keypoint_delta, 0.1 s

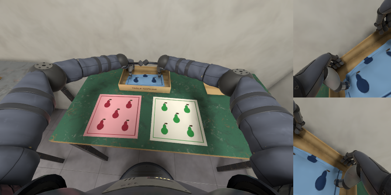R 93 502 621, 2 99 16, 10 -16 98, 59, tips 15 10 124, 21 84 125, 4 84 125, -13 83 122, -28 86 109. L -107 503 630, 1 99 16, -10 16 -98, 59, tips 15 -10 124, 21 -84 125, 4 -84 125, -12 -84 122, -28 -87 110. Base. Head 0 52. Camera 557, 0 79 61, 100 0 0

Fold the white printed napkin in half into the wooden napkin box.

R502469490497498482496505493t500500500i500500500m500500500r500501500l500500500 L502469492499499484498506494t500501500i500499500m500500500r500499500l500500500 B500500500
